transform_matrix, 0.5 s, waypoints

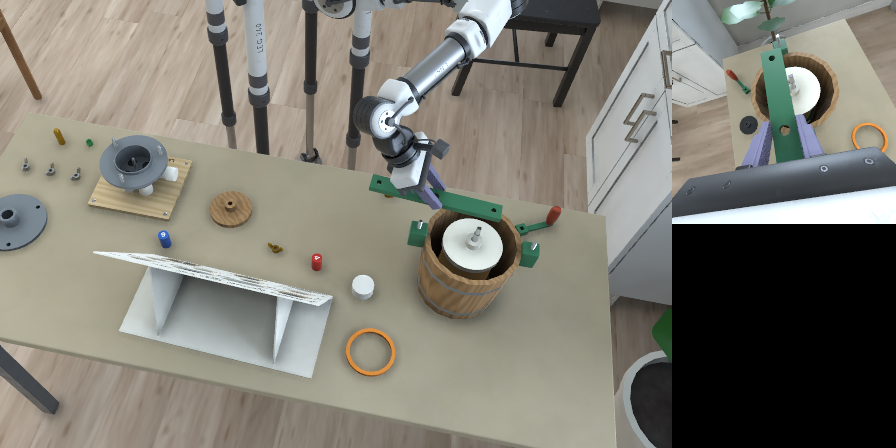R 737 -69 277, 44 43 -79, 70 -71 0, 34. Base. Camera 1238 -642 1278, -45 31 -84, 51 86 4
matrix: 0.560 0.702 0.440 0.737 0.553 -0.712 0.433 -0.069 0.617 0.001 -0.787 0.277; gripper: 0.034
base: 0.000 0.000 0.000

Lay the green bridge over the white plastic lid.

matrix: 0.517 0.751 0.411 0.821 0.588 -0.660 0.467 -0.021 0.622 0.001 -0.783 0.269; gripper: 0.024
